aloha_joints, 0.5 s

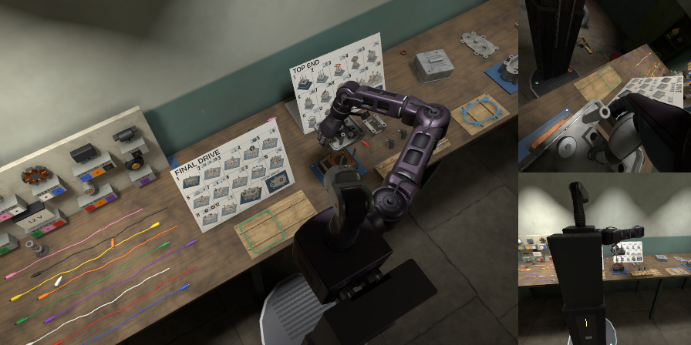R joints 92 67 -102 97 -70 74 104, 432 -295 255, 4 -26 -96, -19 95 -27, 50, tips 11 9 104, 16 73 105, 3 71 105, -12 69 102, -24 67 92. Torso joints 794. Base. Camera -126 251 1407, 44 -19 -88, -49 -87 -5
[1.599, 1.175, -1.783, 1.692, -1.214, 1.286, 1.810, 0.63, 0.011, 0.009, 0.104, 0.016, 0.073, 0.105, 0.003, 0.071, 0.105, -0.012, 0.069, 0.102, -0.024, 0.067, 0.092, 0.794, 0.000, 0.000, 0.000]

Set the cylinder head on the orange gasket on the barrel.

[1.582, 1.265, -1.797, 1.842, -1.286, 1.237, 1.890, 0.43, 0.017, 0.065, 0.074, 0.017, 0.036, 0.095, 0.003, 0.049, 0.099, -0.011, 0.059, 0.101, -0.024, 0.064, 0.092, 0.795, 0.000, 0.000, 0.000]
